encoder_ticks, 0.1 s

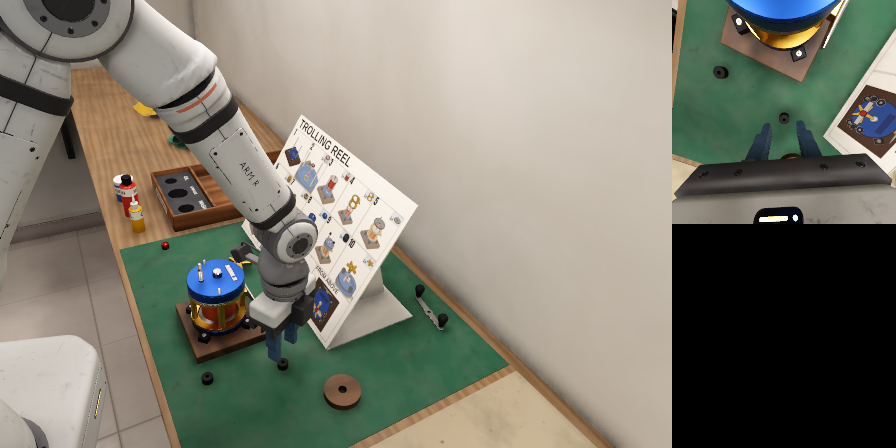R joints -22 26 126 0 29 -114, 445 160 856, -1 0 -100, 69 72 -1, 35. Torso joints 471. Base. Camera 365 -365 1450, 23 80 -55, 97 -23 7
1793,2340,3476,2052,2381,750,35,471,0,0,2048

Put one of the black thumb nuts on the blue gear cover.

1792,2353,3479,2049,2362,754,35,471,0,0,2048
